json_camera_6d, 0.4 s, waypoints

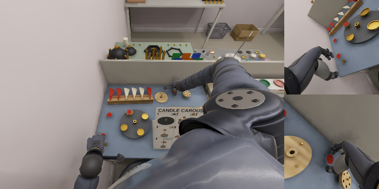R 264 -28 983, 14 56 81, -2 -82 57, 50, tips 15 14 125, 24 79 126, 6 79 126, -10 40 66, -22 39 60. L -214 272 627, -22 57 79, 13 82 -56, 52, tips 15 -13 125, 24 -80 126, 6 -80 125, -10 -41 66, -21 -39 59. Base. Head -35 55. Camera 1576, 0 -57 -82
{"right": {"position": [0.264, -0.028, 0.983], "rotation": [-0.990, 0.095, 0.104, -0.019, -0.820, 0.572], "gripper": 0.050, "thumb": [0.015, 0.014, 0.125], "index": [0.024, 0.079, 0.126], "middle": [0.006, 0.079, 0.126], "ring": [-0.010, 0.040, 0.066], "little": [-0.022, 0.039, 0.060]}, "left": {"position": [-0.214, 0.272, 0.627], "rotation": [0.967, 0.019, 0.252, 0.129, 0.819, -0.559], "gripper": 0.052, "thumb": [0.015, -0.013, 0.125], "index": [0.024, -0.080, 0.126], "middle": [0.006, -0.080, 0.125], "ring": [-0.010, -0.041, 0.066], "little": [-0.021, -0.039, 0.059]}, "base": [0.000, 0.000, 0.000], "head": [-0.619, 0.966]}

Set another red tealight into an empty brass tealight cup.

{"right": {"position": [0.265, -0.026, 0.985], "rotation": [-0.990, 0.095, 0.106, -0.017, -0.821, 0.571], "gripper": 0.047, "thumb": [0.015, 0.017, 0.125], "index": [0.024, 0.076, 0.126], "middle": [0.006, 0.077, 0.126], "ring": [-0.010, 0.040, 0.066], "little": [-0.022, 0.039, 0.060]}, "left": {"position": [-0.214, 0.272, 0.627], "rotation": [0.967, 0.019, 0.252, 0.129, 0.819, -0.559], "gripper": 0.052, "thumb": [0.014, -0.012, 0.125], "index": [0.024, -0.081, 0.126], "middle": [0.006, -0.080, 0.125], "ring": [-0.010, -0.041, 0.066], "little": [-0.021, -0.039, 0.059]}, "base": [0.000, 0.000, 0.000], "head": [-0.617, 0.966]}
